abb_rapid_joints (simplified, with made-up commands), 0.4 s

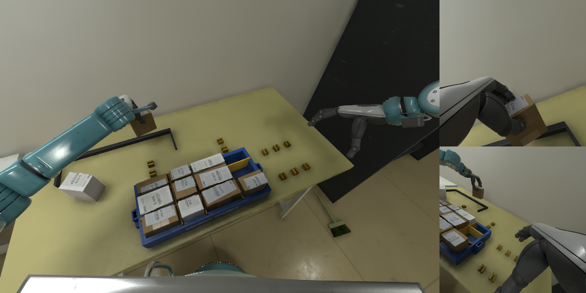R joints 65 73 -66 97 109 -53 -10, 469 -311 217, -19 32 -93, 86 51 0, 96, tips 16 -21 118, 21 115 119, 4 116 120. L joints 47 41 -49 95 7 -72 87, 618 309 161, 37 -5 -93, -75 -61 -27, 35, tips 15 -20 124, 21 -70 125, 4 -70 126. Torso joints 361. Base. Head 1 52. Camera 126 1 610, 62 1 -79, 2 -100 0
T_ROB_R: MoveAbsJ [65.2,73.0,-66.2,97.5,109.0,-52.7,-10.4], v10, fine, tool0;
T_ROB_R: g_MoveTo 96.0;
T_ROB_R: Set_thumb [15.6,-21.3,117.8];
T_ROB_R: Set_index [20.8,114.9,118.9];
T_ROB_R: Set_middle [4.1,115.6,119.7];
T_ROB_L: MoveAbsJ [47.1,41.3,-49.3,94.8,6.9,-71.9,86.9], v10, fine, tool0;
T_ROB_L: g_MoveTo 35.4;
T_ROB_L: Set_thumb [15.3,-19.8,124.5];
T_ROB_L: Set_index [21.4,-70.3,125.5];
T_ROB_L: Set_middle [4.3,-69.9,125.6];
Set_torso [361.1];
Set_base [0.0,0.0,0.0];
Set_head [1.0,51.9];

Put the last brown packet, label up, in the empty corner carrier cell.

T_ROB_R: MoveAbsJ [65.1,73.0,-66.2,97.5,109.0,-52.5,-10.5], v10, fine, tool0;
T_ROB_R: Set_thumb [15.0,-21.9,118.2];
T_ROB_R: Set_index [20.8,115.0,118.8];
T_ROB_R: Set_middle [4.0,116.1,119.6];
T_ROB_L: MoveAbsJ [47.0,33.7,-53.2,102.8,2.4,-82.5,88.7], v300, fine, tool0;
T_ROB_L: g_MoveTo 20.6;
T_ROB_L: Set_thumb [15.5,-30.7,122.6];
T_ROB_L: Set_index [21.1,-63.5,124.2];
T_ROB_L: Set_middle [4.4,-65.8,124.5];
Set_torso [362.0];
Set_base [0.1,-0.2,0.0];
Set_head [0.8,52.0];
